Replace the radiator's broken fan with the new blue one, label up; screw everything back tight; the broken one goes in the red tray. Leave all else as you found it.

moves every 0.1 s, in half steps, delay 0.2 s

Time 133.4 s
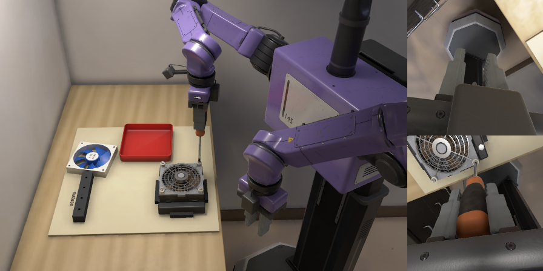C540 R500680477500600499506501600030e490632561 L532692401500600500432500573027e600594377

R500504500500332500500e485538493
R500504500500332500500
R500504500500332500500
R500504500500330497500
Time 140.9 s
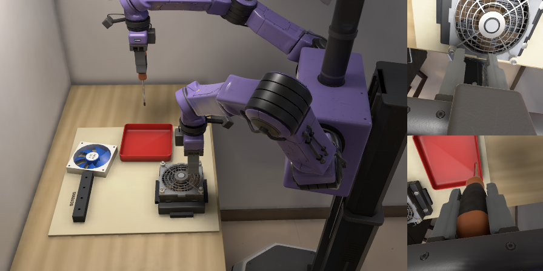C540 R456671532501600499496501600030e528636569 L496703459500600500495500600027e533606397

L529484459e518526429
L534488450e522536419
L531502458e513536432
L522516471e499532455
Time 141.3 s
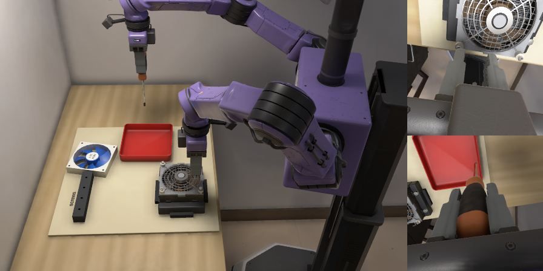C540 R456671532501600499496501600030e528636569 L498702456500600500495500600027e534607392

L510518488e492520478
R500500503
hold
hold
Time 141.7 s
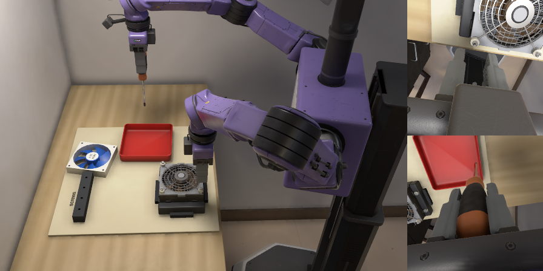C540 R456671532501600499496501600030e528636569 L502704451500600500495500600027e535612383

L501500498
hold
L500504500
L500518500e484512494
L500534500500498500500e470524493
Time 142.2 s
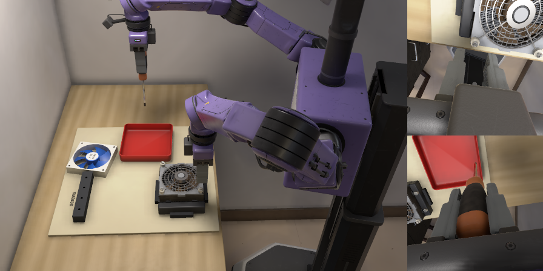C540 R456671532501600499496501600030e528636569 L502704451500600500495500600027e535613383

L500550500e463528495
L500558500e462524505
L500558500
L500550500
